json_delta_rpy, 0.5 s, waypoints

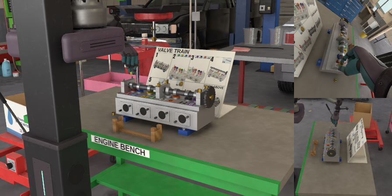R 463 148 193, -1 0 -100, -29 -96 0, 1, tips 16 36 124, 16 60 125, 7 45 63, -10 43 56, -22 42 51. Base. Camera -735 -826 499, 77 57 -27, 59 -81 -3

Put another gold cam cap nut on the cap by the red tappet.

{"arm": {"position": {"x": 0.9, "y": -1.1, "z": -5.4}, "rotation": {"roll": -0.2, "pitch": -0.4, "yaw": 1.2}, "grip": 0.00, "thumb": {"thumb_x": 0.5, "thumb_y": 10.4, "thumb_z": -3.2}, "index": {"index_x": 1.3, "index_y": -10.0, "index_z": -3.1}, "middle": {"middle_x": 0.0, "middle_y": 0.1, "middle_z": 0.0}, "ring": {"ring_x": -0.1, "ring_y": 0.3, "ring_z": -0.2}, "little": {"little_x": 0.6, "little_y": -0.8, "little_z": 0.6}}, "base": {"forward": 0.0, "left": -0.1, "turn_left": 0.0}}
